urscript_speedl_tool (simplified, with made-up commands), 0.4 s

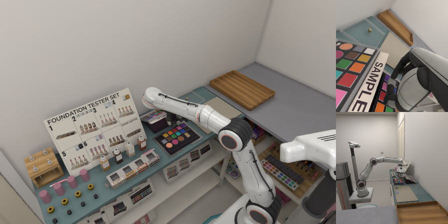R 60 877 913, 12 99 -1, 83 -9 55, 9, tips 24 45 155, 25 86 157, 9 64 89, -14 61 79, -31 60 72. Base. Camera 930, 0 66 75, 100 0 0

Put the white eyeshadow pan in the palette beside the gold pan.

speedl(in_tool([-0.024, -0.223, 0.008, -0.04, -0.02, -0.10]), a=5)
rq_move(255)
set_thumb([0.000, 0.000, 0.000])
set_index([0.000, 0.000, 0.000])
set_middle([0.000, 0.000, 0.000])
set_ring([0.000, 0.000, 0.000])
set_little([0.000, 0.000, 0.000])
set_base([0.000, 0.000, 0.000])
